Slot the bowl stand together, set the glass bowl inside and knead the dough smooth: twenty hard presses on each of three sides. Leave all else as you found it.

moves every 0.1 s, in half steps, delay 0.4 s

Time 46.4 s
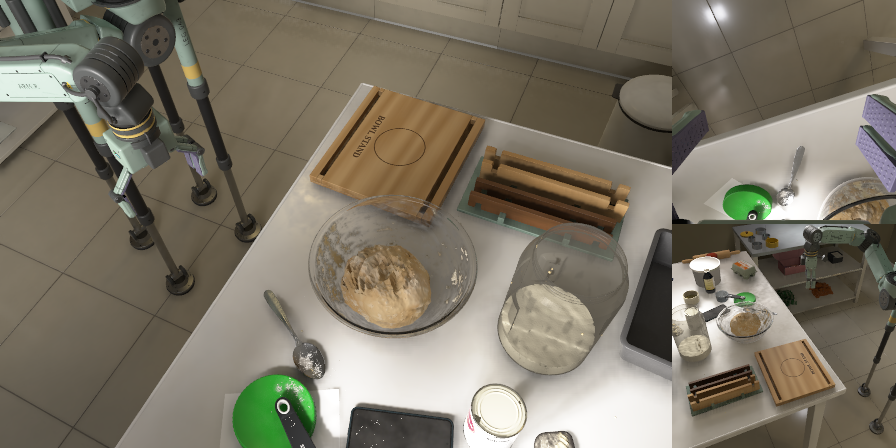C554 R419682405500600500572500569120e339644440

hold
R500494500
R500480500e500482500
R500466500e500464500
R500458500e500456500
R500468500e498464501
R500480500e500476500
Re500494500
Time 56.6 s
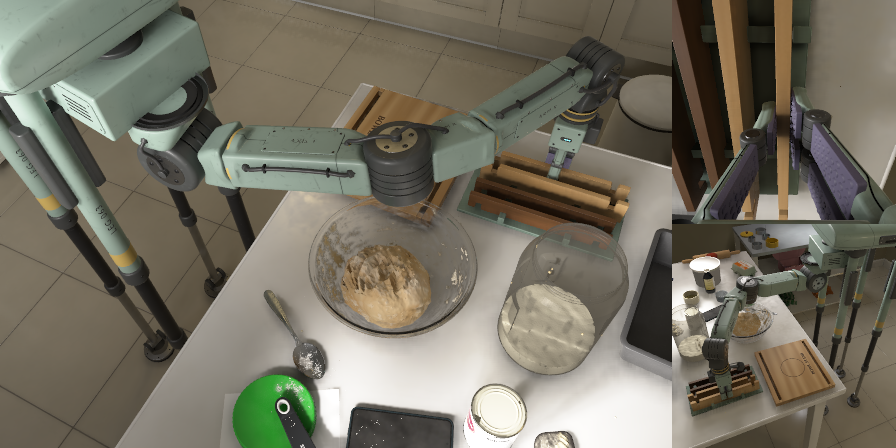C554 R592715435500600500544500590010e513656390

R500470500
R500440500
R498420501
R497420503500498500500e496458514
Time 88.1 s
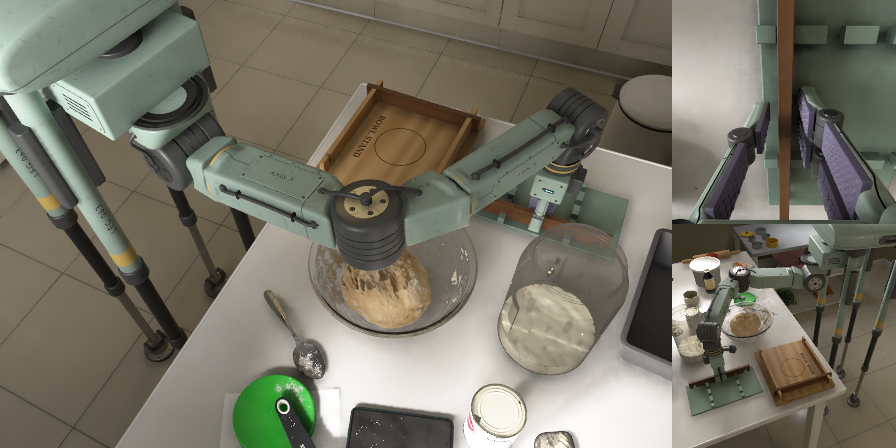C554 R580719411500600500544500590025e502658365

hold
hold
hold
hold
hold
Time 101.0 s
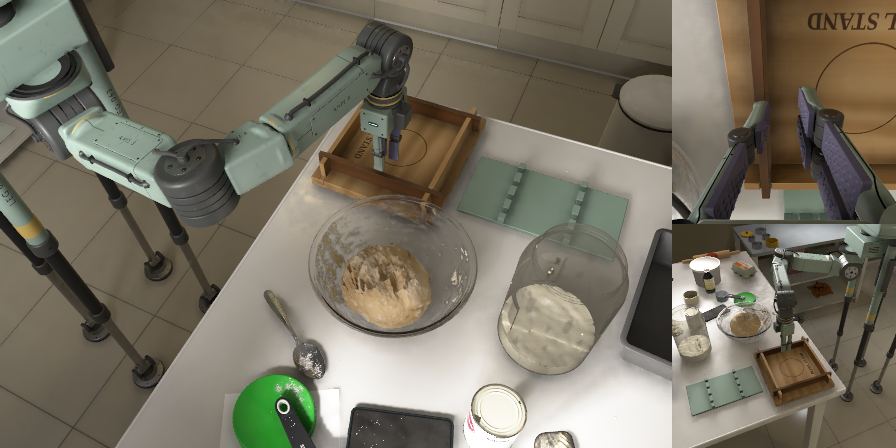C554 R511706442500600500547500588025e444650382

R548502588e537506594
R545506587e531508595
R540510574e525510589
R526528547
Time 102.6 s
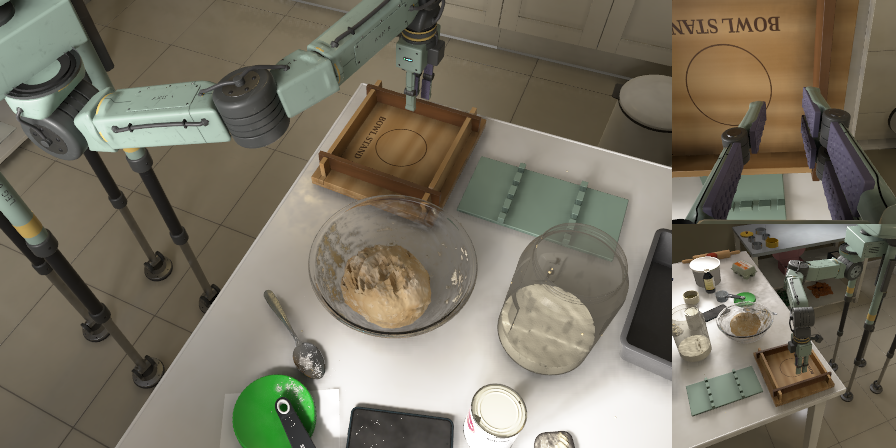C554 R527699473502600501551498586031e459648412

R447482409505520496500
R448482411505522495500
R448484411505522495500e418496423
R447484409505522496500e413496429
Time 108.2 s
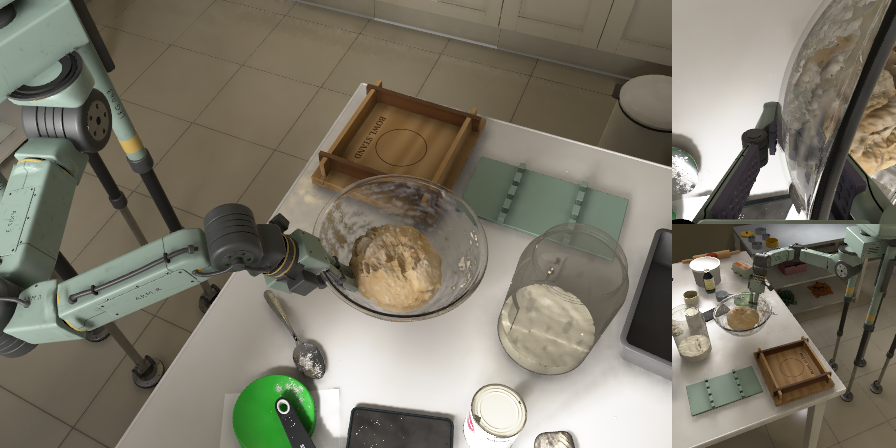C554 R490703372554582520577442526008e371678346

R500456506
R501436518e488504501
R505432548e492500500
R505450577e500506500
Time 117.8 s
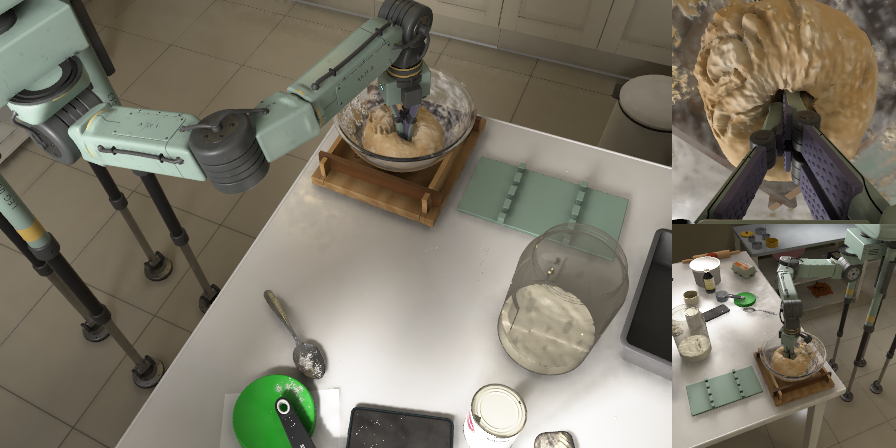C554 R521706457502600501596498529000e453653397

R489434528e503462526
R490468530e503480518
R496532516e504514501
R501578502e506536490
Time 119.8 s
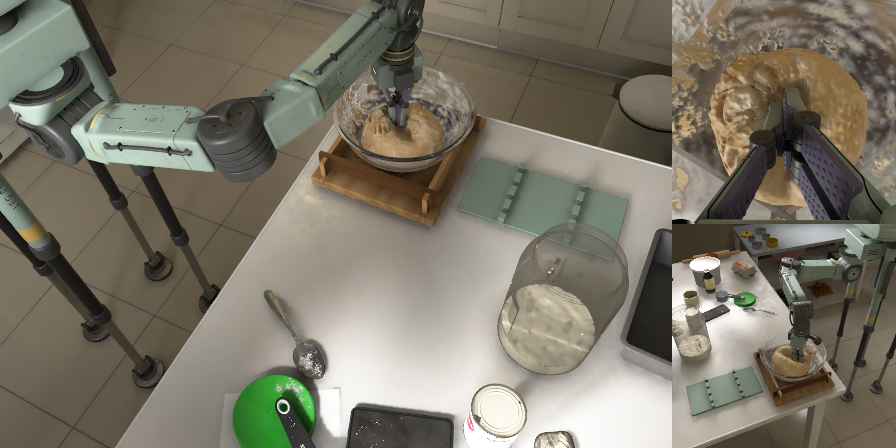C554 R518706467501600500596499529000e455653401

R518438503e504468528
R516472506e507484523
R509532504e505514503
R504576499e506534490
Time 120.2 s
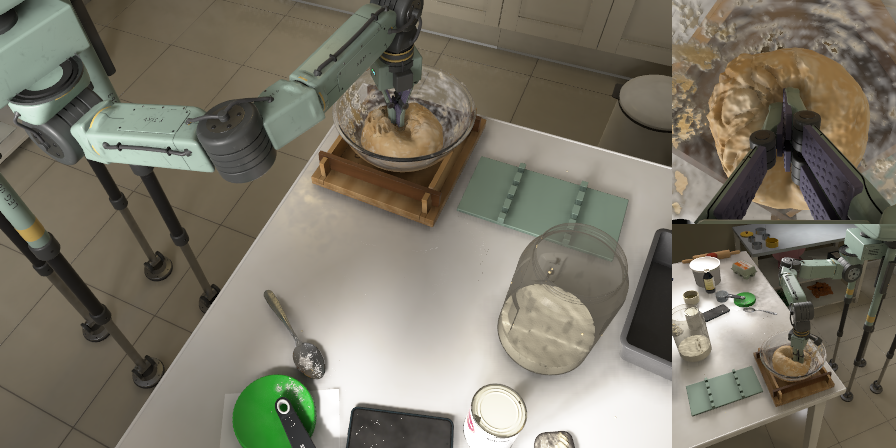C554 R517704467501600500596499529000e455652401

R500586500e505540488
R500564500e504532493
R501548498e500520494
R501514496
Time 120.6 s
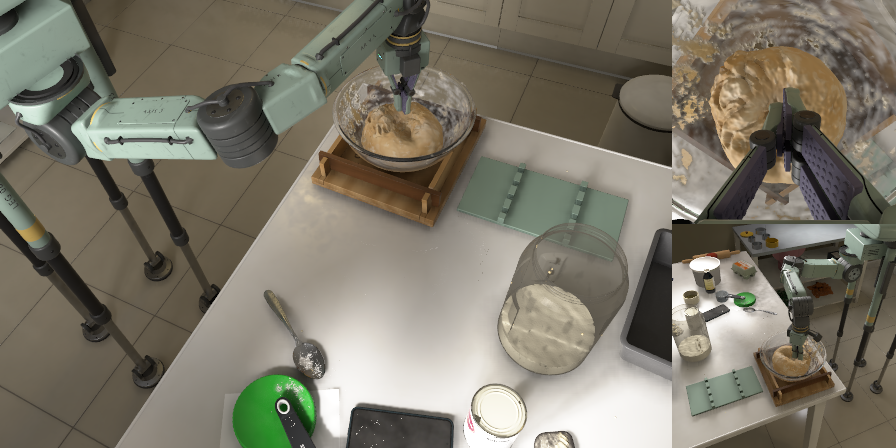C554 R520699468500600500596500529000e456650405

R501468496
R509444489
R525436476
R523470479e501484510
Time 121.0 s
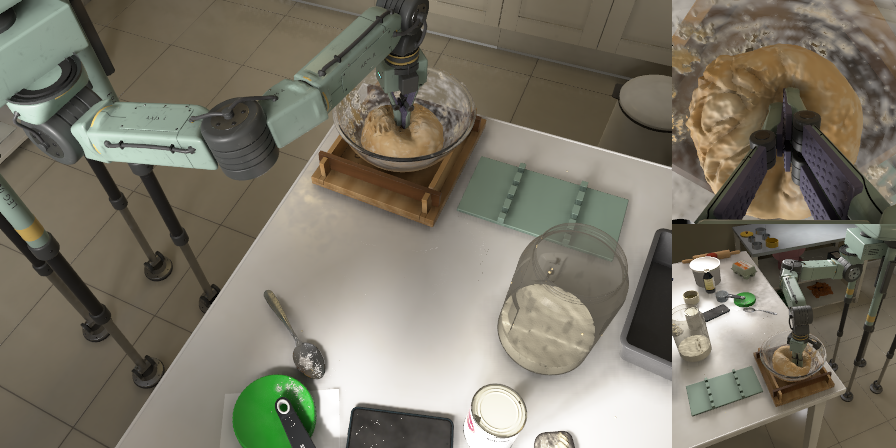C554 R520708468502600501596498529000e456654403

R512534490e501510498
R503574497e506532490
R499584498e505536488
R499570498e504532491
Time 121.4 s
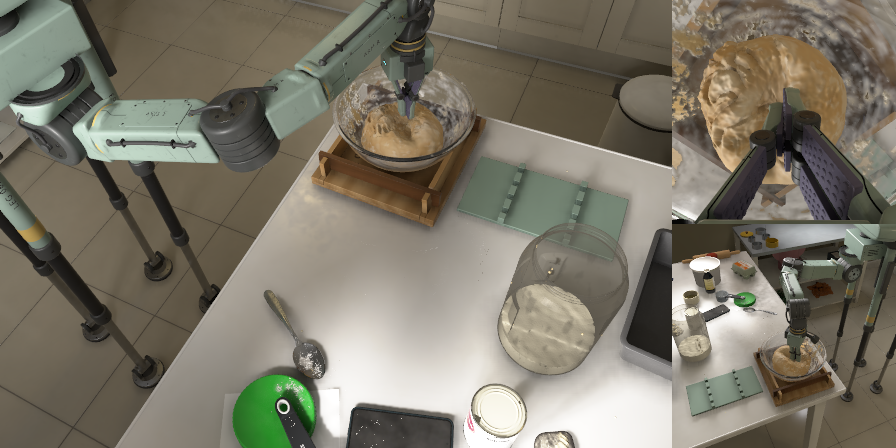C554 R523697465500600500596500529000e456650405

R501552498
R501518498
R501472498
R504450486
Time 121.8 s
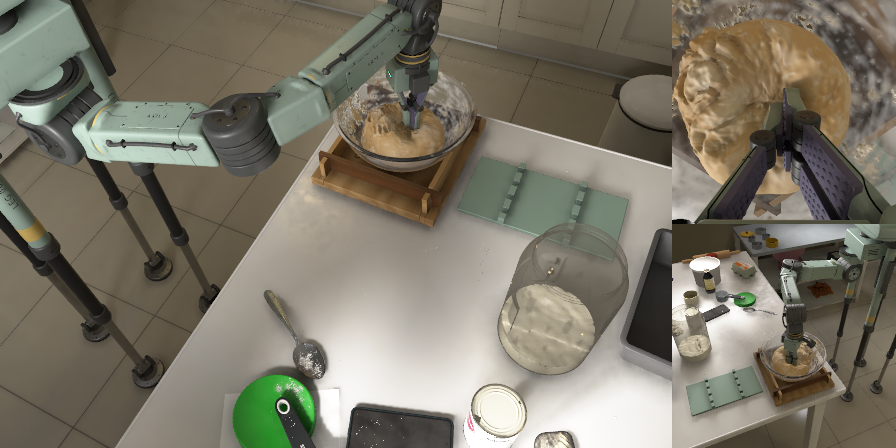C554 R524706464501600500596499529000e457653404

R512440470e495468504
R512470470
R506530486
R501576498
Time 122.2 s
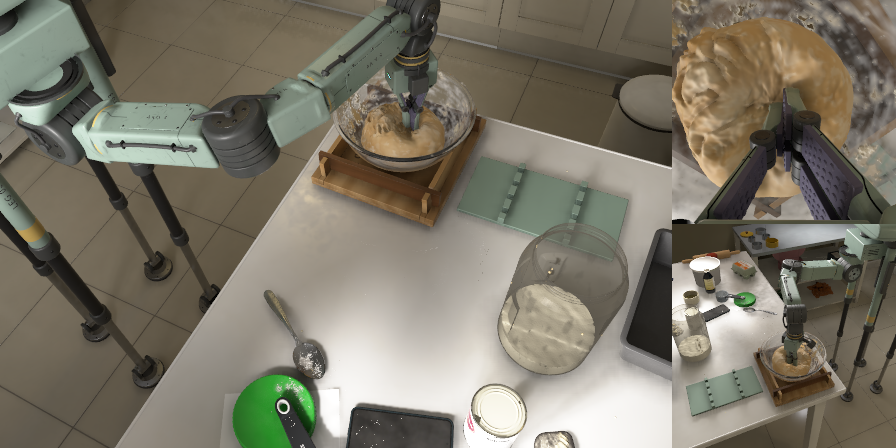C554 R524704464501600500596499529000e457653404

R500584500
R500570500e502530491
R499556498
hold
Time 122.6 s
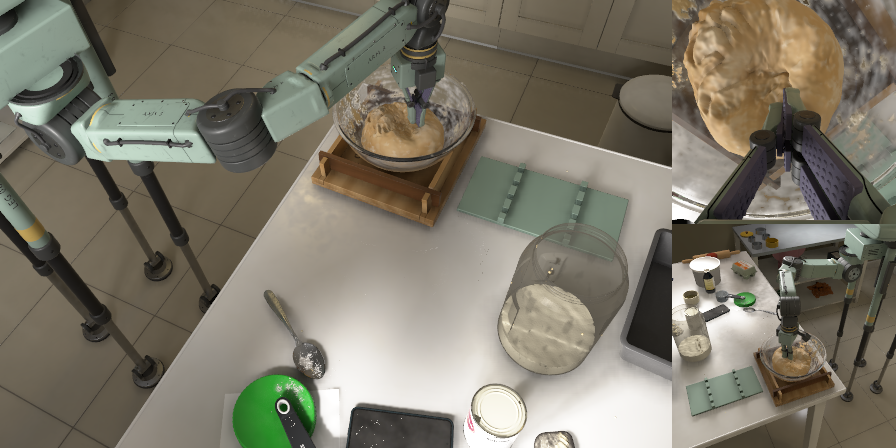C554 R526700459500600500596500529000e456651404

hold
R501534496
R501500496
R500462494
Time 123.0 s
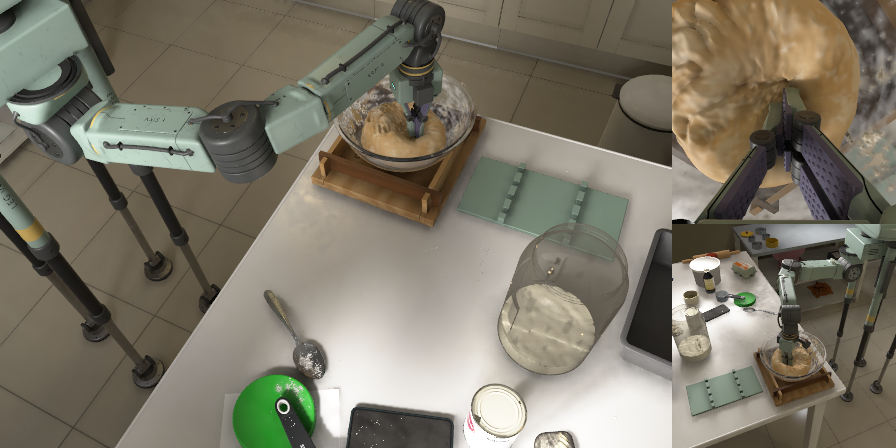C554 R526707460502600500596498529000e456654402

R500444479e494472500
R498446465e488468489
R496492472
R499550490
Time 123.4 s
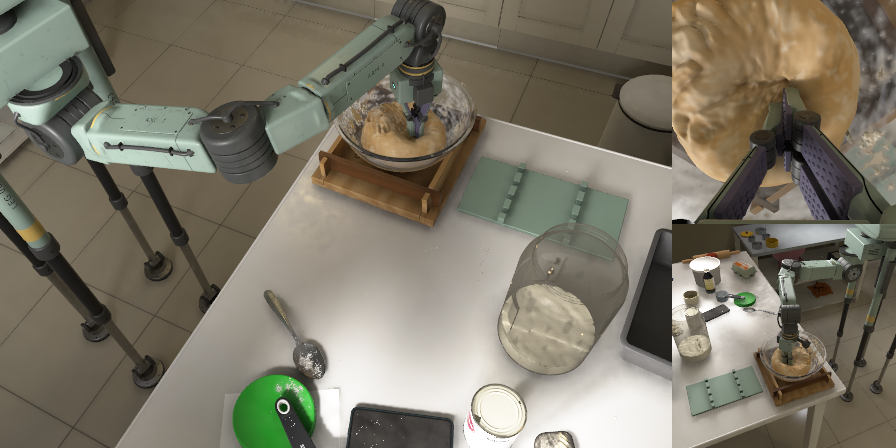C554 R526706459502600500596498529000e456654402

R500584500
R501578502e504534493
R500560500
R499544498
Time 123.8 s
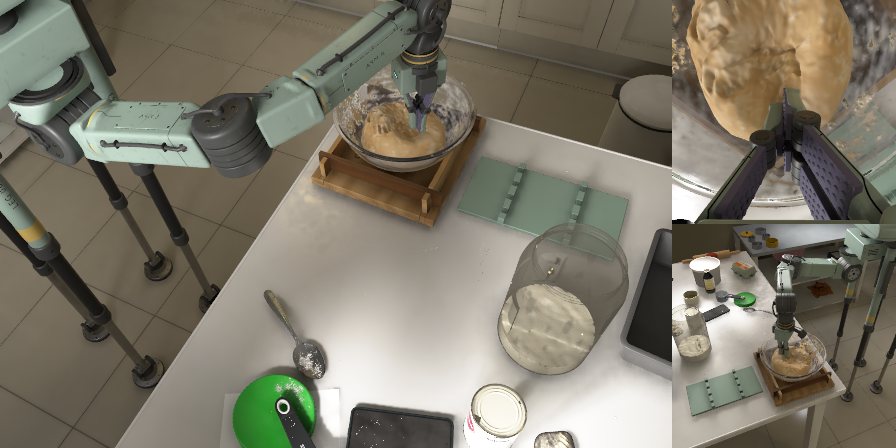C554 R526698454501600500596499529000e454650400

R499502498
R497462497
R478446490e486470487
R460448482e477468469
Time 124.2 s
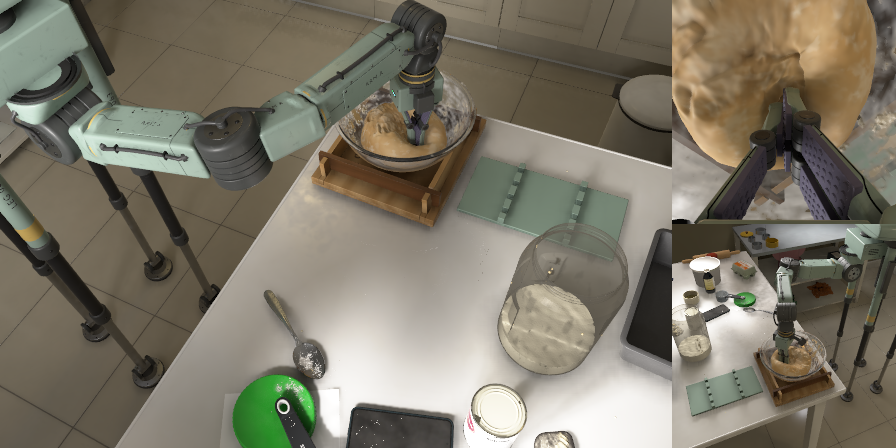C554 R526707454502600500596498529000e455654399

R467494485e483492469
R488552495e497522482
R500582500e506538490
R500580500e504538491
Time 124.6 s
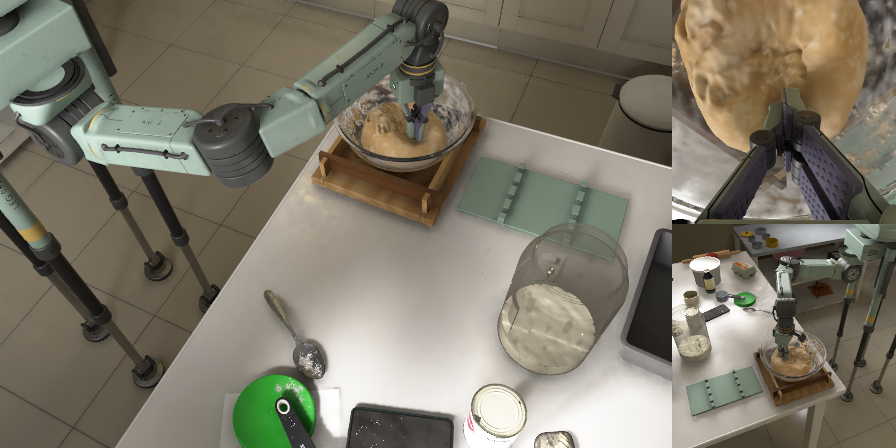C554 R525701453500600500596500529000e453651398

R500566500
R501546498
R501504496
R498464499
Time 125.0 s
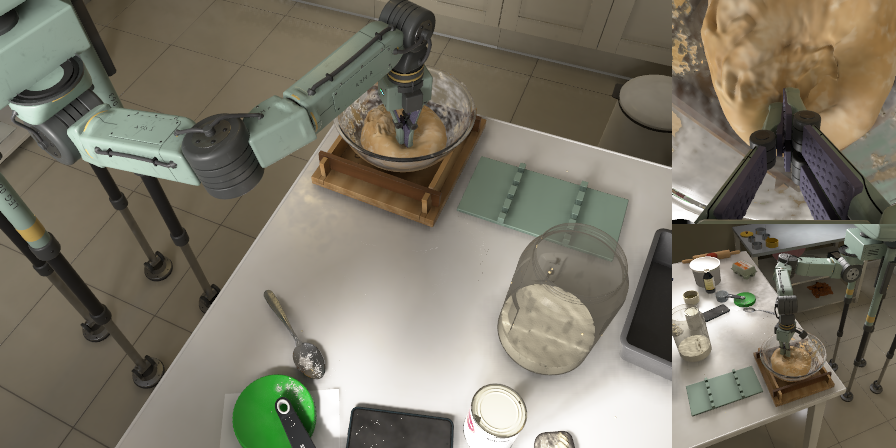C554 R520705451501600500596499529000e451652393

R484448511e495470505
R471450523e492468502
R476496517e497492497
R491550507e502522491
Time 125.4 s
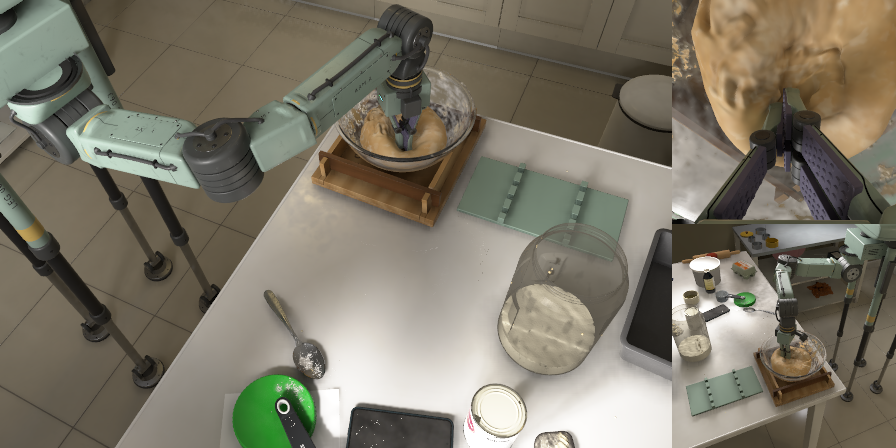C554 R520706451501600500596499529000e451653393

R502582499e506538490
R502578499e507538494
R499566498
R499544498
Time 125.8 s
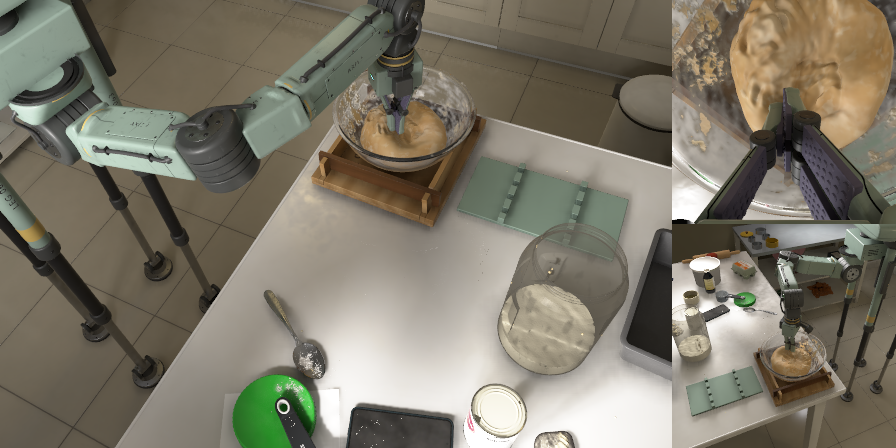C554 R516698455501600500596499529000e450649393

R501504498
R498466501
R490448517e500470515
R485450533e504470520
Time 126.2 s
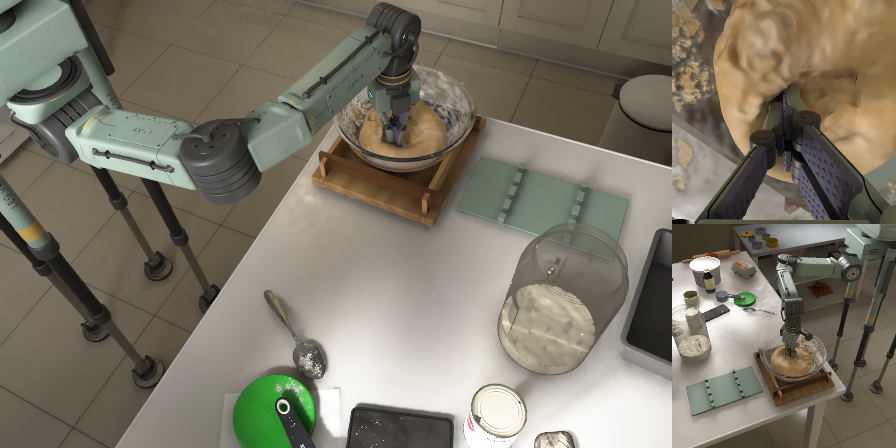C554 R516708455502600500596498529000e451653392

R489494526e505492511
R498552509e506520498
R502582499e506536492
R499580498e506540492
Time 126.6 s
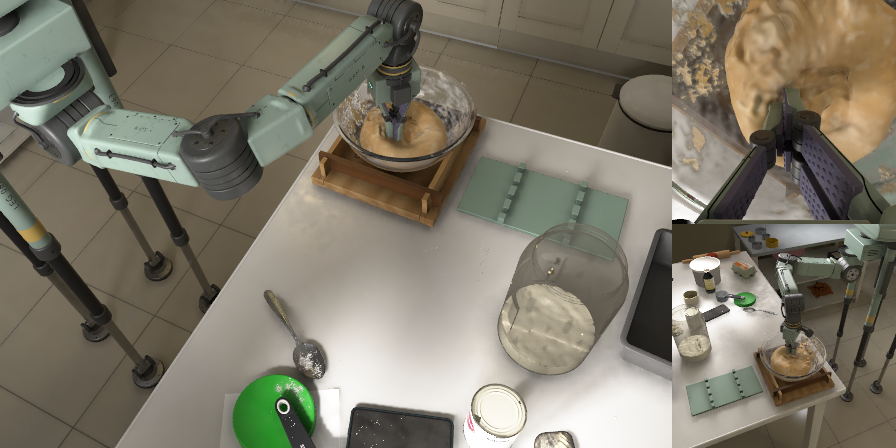C554 R515701456500600500596500529000e451650393

R498564499e505530495
R499542498
R499502498
R498464501
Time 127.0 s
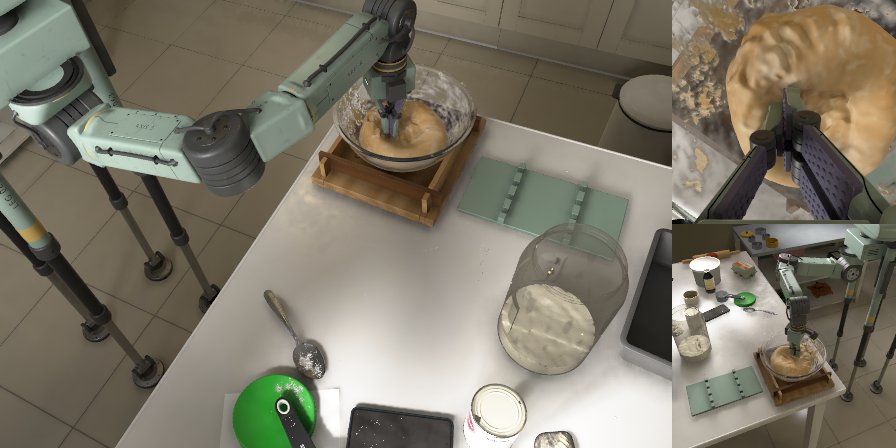C554 R514705460501600500596499529000e452652394

R501448518e504474522
R502450535e510470535
R499496527e507492519
R501550510e509522504
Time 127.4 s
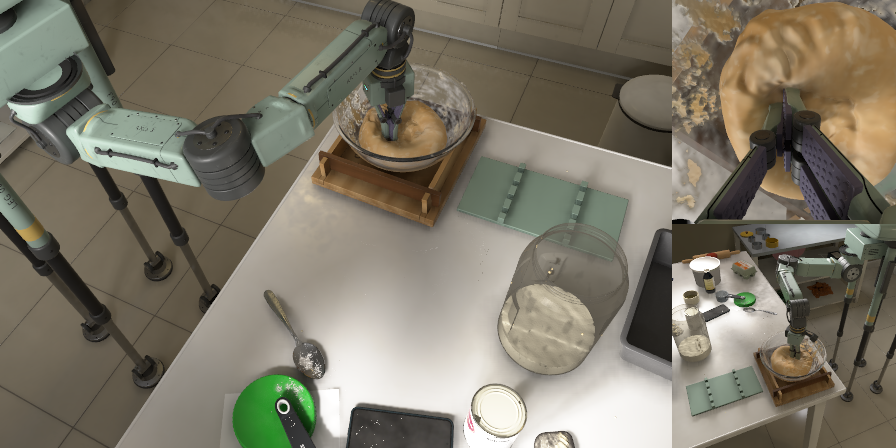C554 R514706460501600500596499529000e452652394

R502580499e506536492
R501578498
R499560496
R501548496
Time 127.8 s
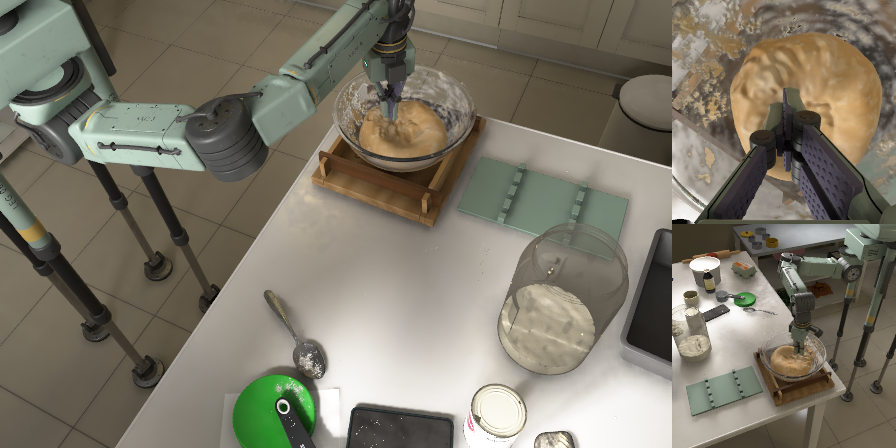C554 R514699465500600500596500529000e453648398

hold
hold
R499500496
R503460495
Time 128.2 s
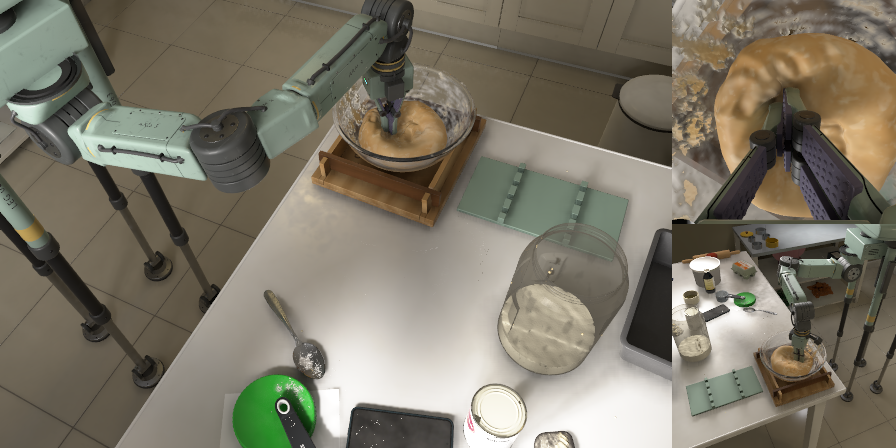C554 R514708465502600501596498529000e454653397

R518444497e501470518
R531444498e506472527
R523494500e507496517
R508552500e506522498
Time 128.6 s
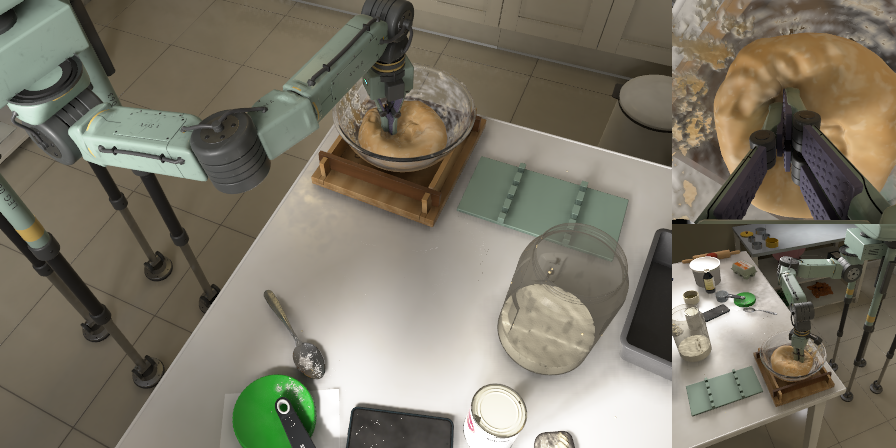C554 R514707465501600501596499529000e453653397

R502580499e506536490
R500572500e503538489
R499554498e502526493
R499538498
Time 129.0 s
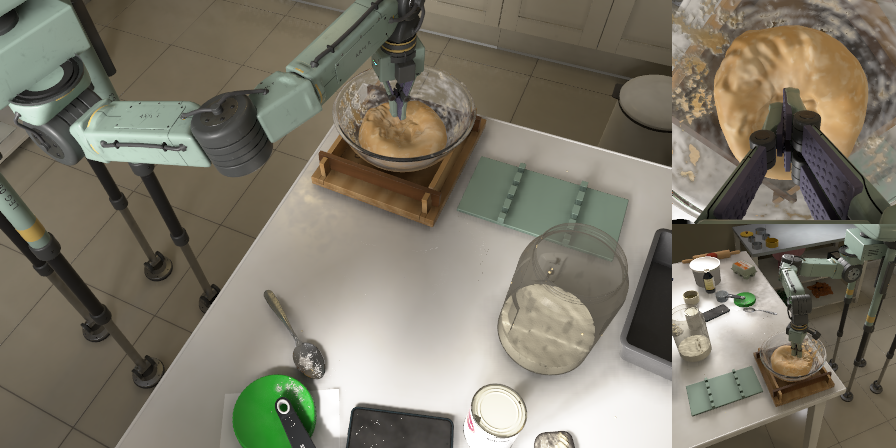C554 R518699464500600500596500529000e454649401

R501498498
R500460494
R507442479e492470500
R511444466e490470494
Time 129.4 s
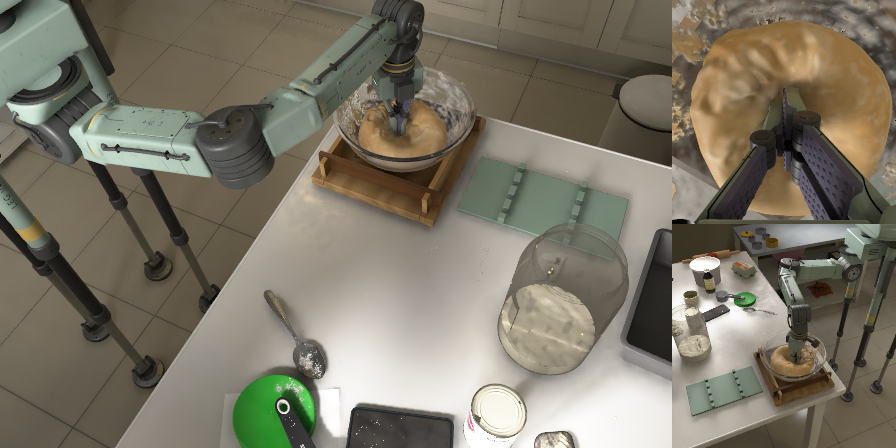C554 R518709465502600500596498529000e455654400

R509494473e495496491
R504552491e501524489
R500580500e506534492
R500574500
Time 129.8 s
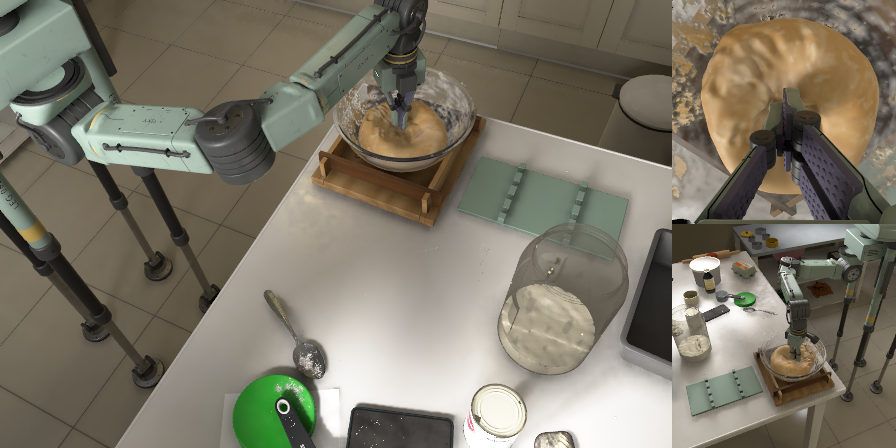C554 R519702463500600500596500529000e454651400

R499552498
R499536498
R501498498
R502458493
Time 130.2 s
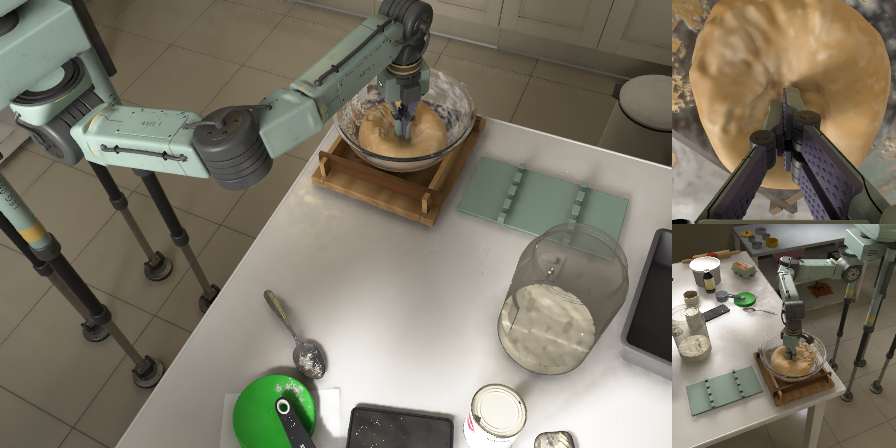C554 R520707459500600500596500529000e454653398

R507442479e492470500
R510440468
R507494475
R504552491
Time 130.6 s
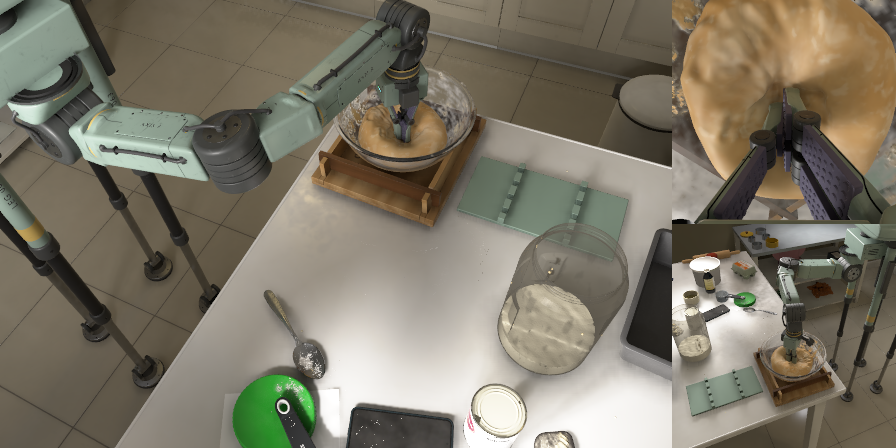C554 R520708459501600500596499529000e454654398

R502580499
R500576500e504532493
R500556500
R499538498
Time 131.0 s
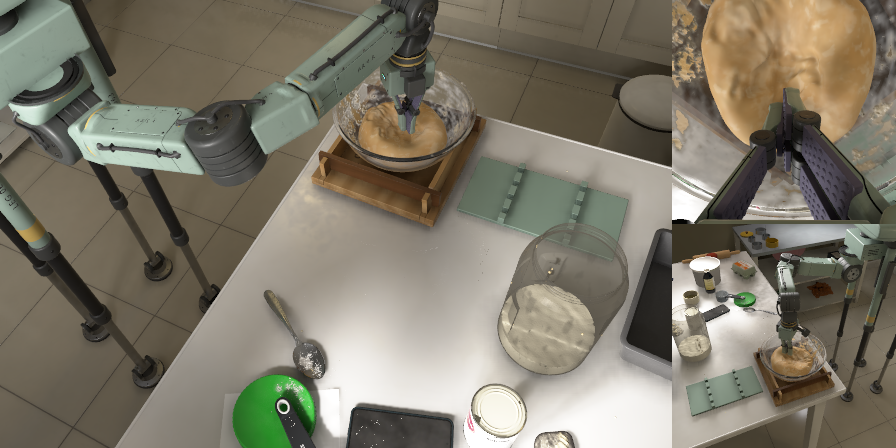C554 R522699454501600500596499529000e453650397

R501500498
R504462499
R518444505
R531446514e514474542
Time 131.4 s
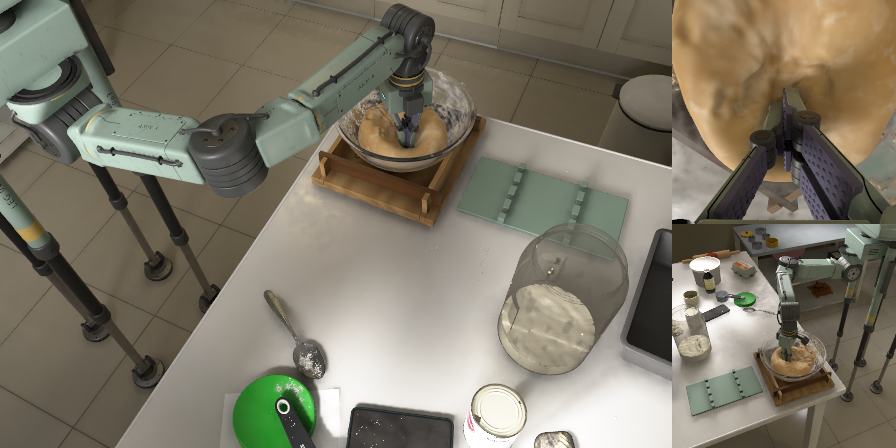C554 R522709455502600500596498529000e453654396

R522496512e512494528
R509550504e507522502
R502578499e503538487
R500576500e503536489
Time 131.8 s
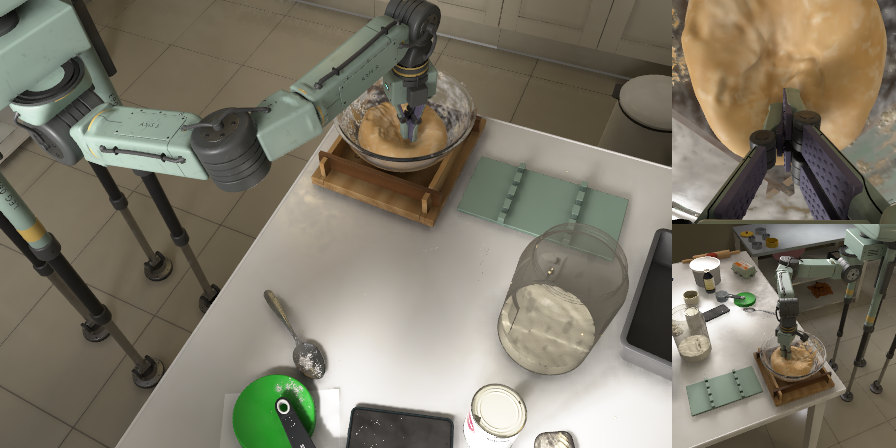C554 R524702455500600500596500529000e454652398

R499562498e502528491
R501544496
R501504496
R500464500
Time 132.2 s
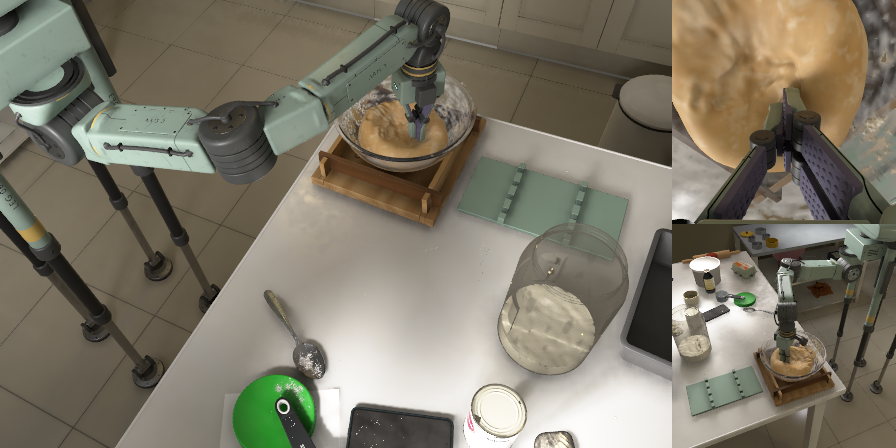C554 R527706457501600500596499529000e455654401

R499448519e503470524
R497448534
R498492530
R499550511
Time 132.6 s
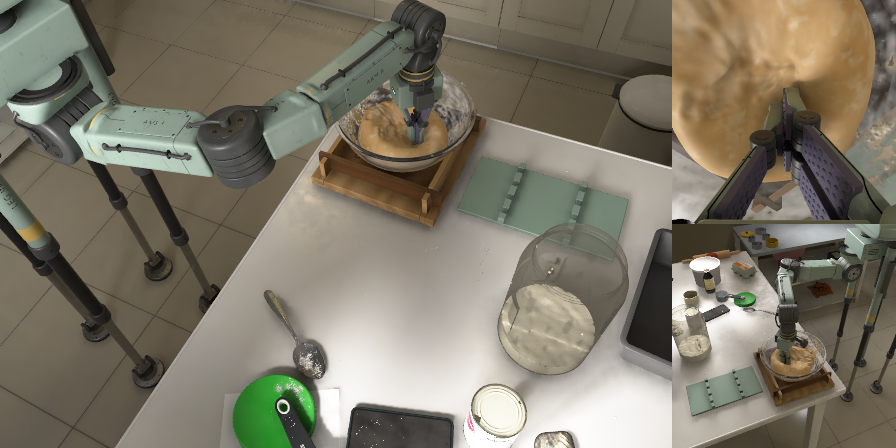C554 R526707457502600500596498529000e455654400

R500582500
R499576498e503534489
R499556498
R501548498
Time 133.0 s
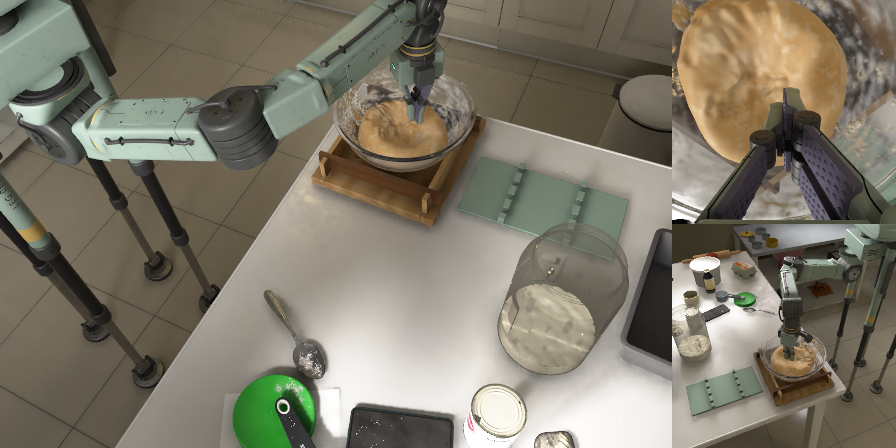C554 R526699462501600500596499529000e456650405

hold
hold
R501500498
R496460499
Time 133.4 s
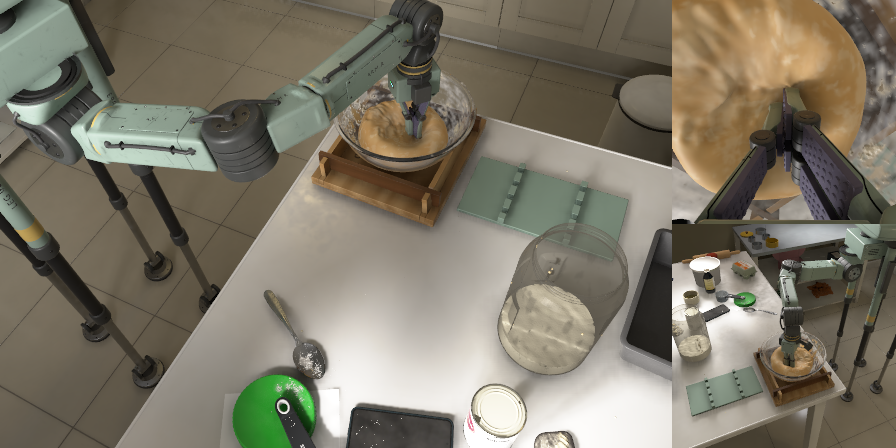C554 R526709462502600500596498529000e457655403

R473444508e491466496
R452444516e486462487
R462490513e491488484
R487550504e501520487
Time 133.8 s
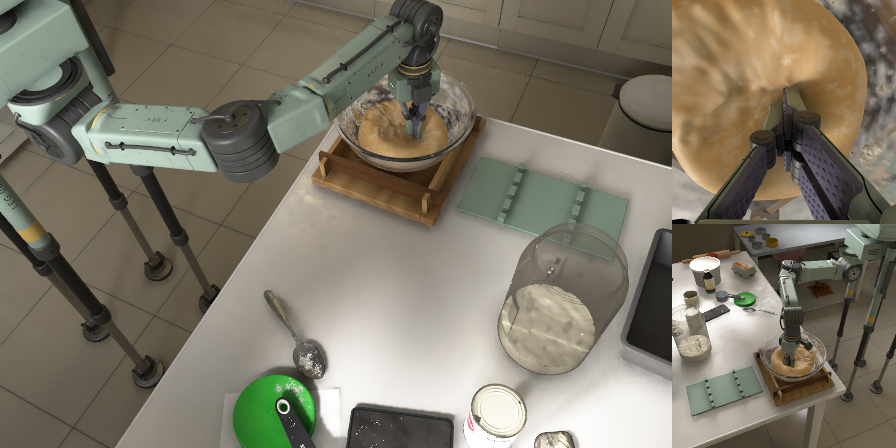C554 R526707462502600500596498529000e456654403

R500582500
R500574500
R498552501
R499534498
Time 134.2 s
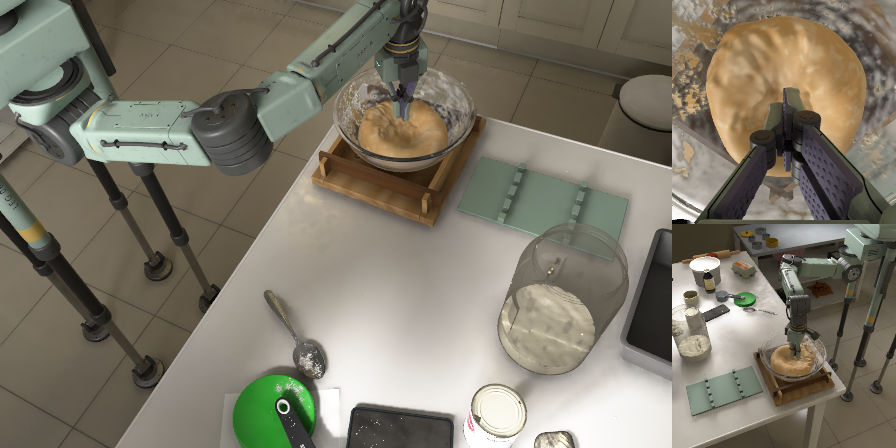C554 R519699464501600500596499529000e454649401

R501496498
R498458494e498474507
R482442474e482464482
R469440455e472466460
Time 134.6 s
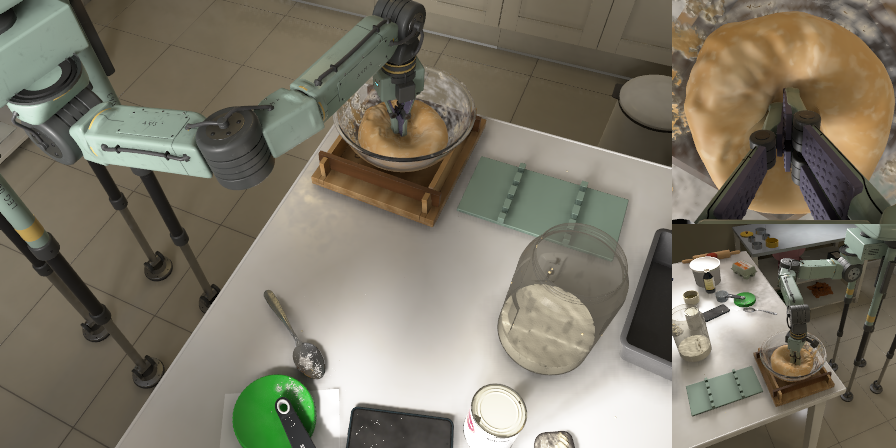C554 R519709464502600501596498529000e455655400

R476494465e479494464
R492552488e497522482
R500580500e506538492
R500574500e507538494
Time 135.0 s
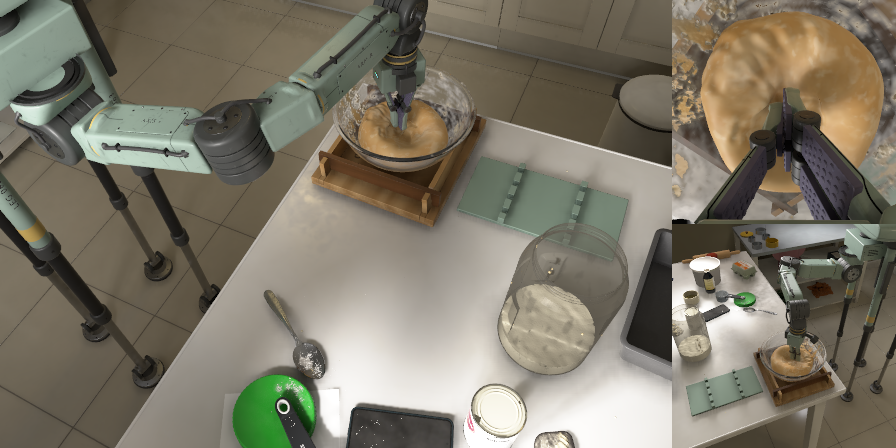C554 R517702462500600500596500529000e453650398

R499560498e502528493
R499540498
R499500498
R502462499
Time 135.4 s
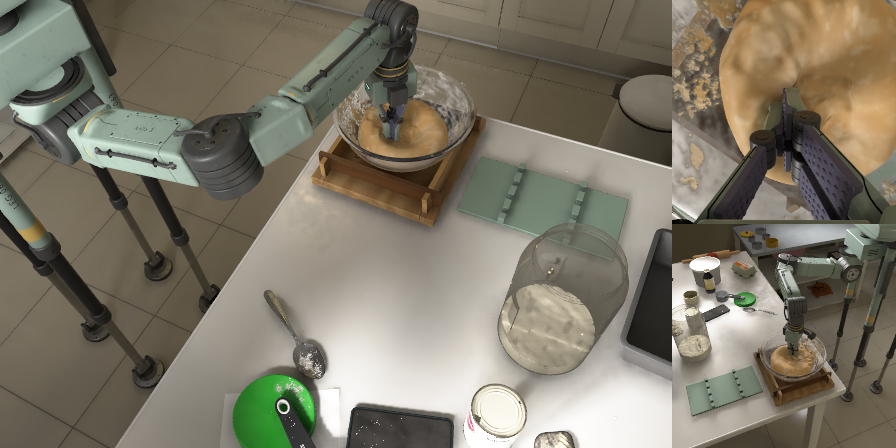C554 R514706458501600500596499529000e451652393

R521446507
R537444512e513474540
R530494510e512492528
R512550505
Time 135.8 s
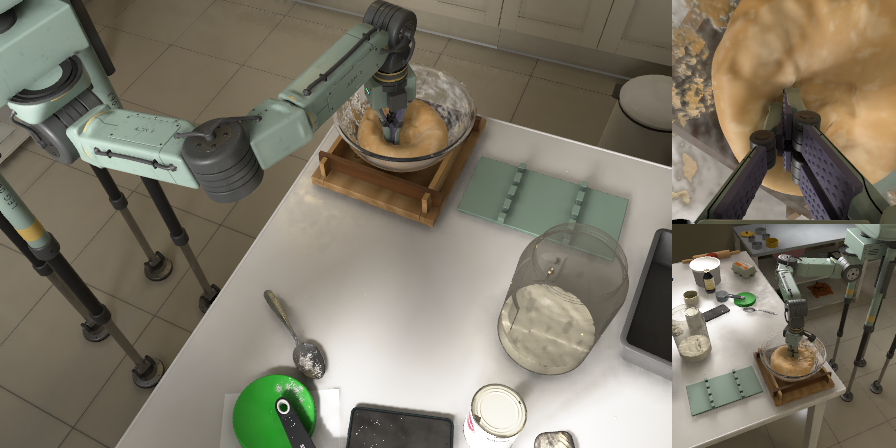C554 R515707458501600500596499529000e451653393

R502580499
R500574500
R500550500
R499538498
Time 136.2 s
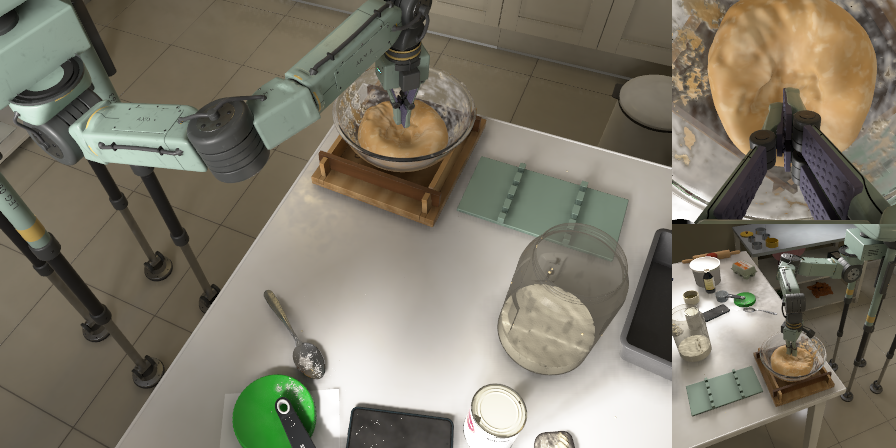C554 R520699459500600500596500529000e453649399

hold
hold
R499492496e498490501
R501454498501500504540e496468507
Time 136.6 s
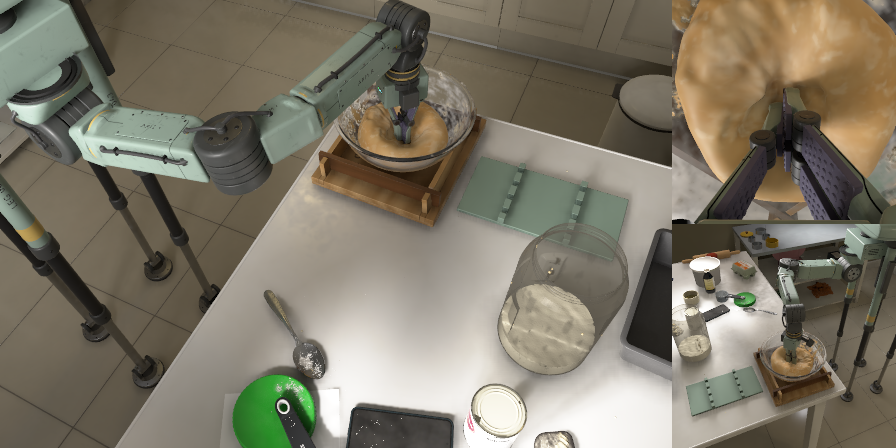C554 R520710460502600500596498529000e454655398

R501444498501500502540e496470507
R498442501500500500540e495474505
R494448500500500500540
R492456500499500498540
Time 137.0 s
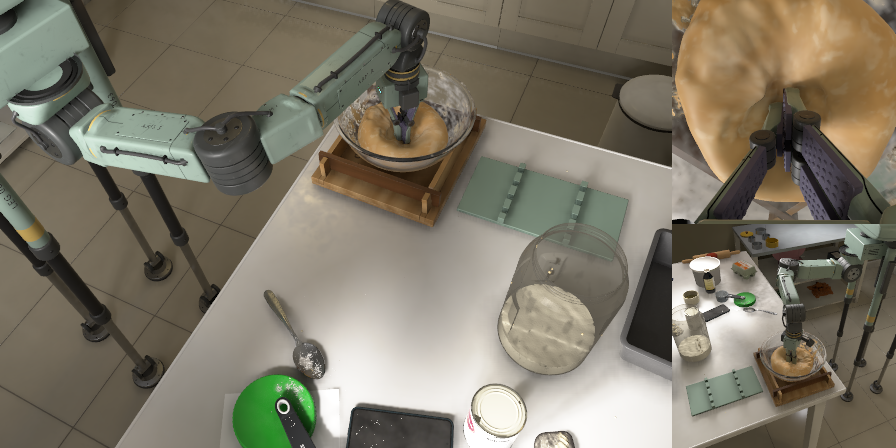C554 R520708459501600500596499529000e454654398

R489466497501500498540
R487472497501500498540
R484482496499502498540
R482486497499502498540
